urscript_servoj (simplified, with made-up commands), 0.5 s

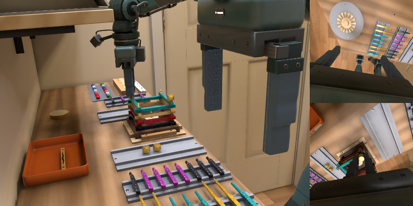R joints 98 45 -108 76 -81 79 49, 550 -305 99, 0 0 -100, -33 -94 0, 17. L joints 111 36 -110 81 -72 86 -138, 533 207 201, 0 0 -100, 0 -100 0, 110. Torso joints 366. Base. Camera 695 470 322, -25 -91 -32, -96 28 -6
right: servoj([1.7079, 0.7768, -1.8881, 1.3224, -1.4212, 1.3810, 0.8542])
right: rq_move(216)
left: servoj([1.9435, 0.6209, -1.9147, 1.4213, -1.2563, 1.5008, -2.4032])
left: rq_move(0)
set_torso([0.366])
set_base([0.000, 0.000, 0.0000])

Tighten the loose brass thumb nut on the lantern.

right: servoj([1.7427, 0.7657, -1.9498, 1.3174, -1.3822, 1.3548, 2.0642])
right: rq_move(234)
set_base([0.000, 0.000, 0.0003])
